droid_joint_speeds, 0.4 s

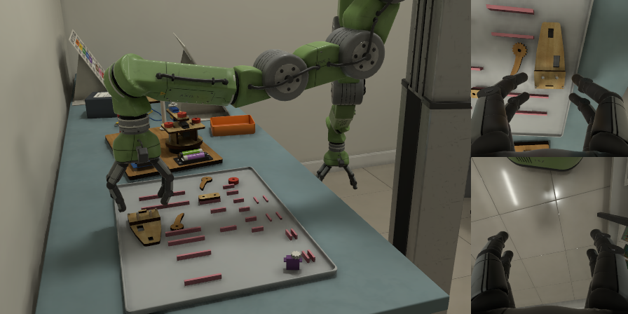R joints 92 2 -11 68 161 70 61, 71 -458 520, 0 0 -100, 99 13 0, 126, tips 18 -74 147, 18 74 147, -18 74 147, -18 -74 147. L joints 21 22 46 33 136 124 -42, 585 392 878, 0 2 -100, 92 38 1, 70, tips 18 43 146, 18 -43 147, -18 -43 146, -18 43 147. Torso joints 712. Base. Camera 314 1284 1314, 8 -93 -36, -100 -7 -3

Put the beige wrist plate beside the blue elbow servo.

[0.00, -0.05, 0.03, 0.10, -0.03, 0.09, -0.03, 0.00, 0.000, 0.000, 0.000, 0.000, 0.000, 0.000, 0.000, 0.000, 0.000, 0.000, 0.000, 0.000, 0.01, 0.00, -0.07, 0.04, 0.07, -0.05, 0.02, 0.45, 0.000, 0.000, 0.000, 0.000, 0.000, 0.000, 0.000, 0.000, 0.000, 0.000, 0.000, 0.000, -0.018, 0.000, 0.000, 0.000]
